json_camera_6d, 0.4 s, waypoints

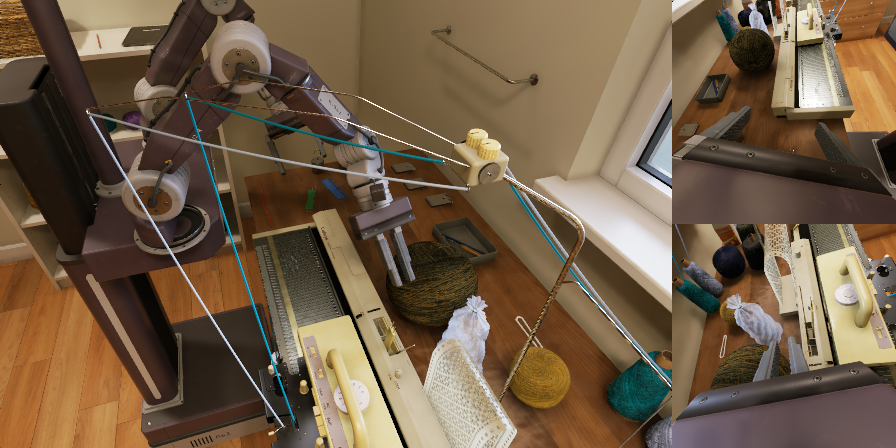R 127 101 803, 34 94 8, -90 35 -24, 17. L -90 -170 1139, 37 92 -12, -92 38 8, 110. Camera 789, 0 -76 -65
{"right": {"position": [0.127, 0.101, 0.803], "rotation": [0.253, -0.006, -0.967, -0.905, 0.353, -0.239], "gripper": 0.017}, "left": {"position": [-0.090, -0.170, 1.139], "rotation": [-0.116, -0.078, -0.990, -0.920, 0.384, 0.078], "gripper": 0.110}}

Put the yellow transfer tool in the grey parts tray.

{"right": {"position": [0.094, 0.173, 0.774], "rotation": [0.215, -0.057, -0.975, -0.956, 0.192, -0.222], "gripper": 0.017}, "left": {"position": [-0.090, -0.170, 1.139], "rotation": [-0.117, -0.077, -0.990, -0.920, 0.384, 0.078], "gripper": 0.110}}
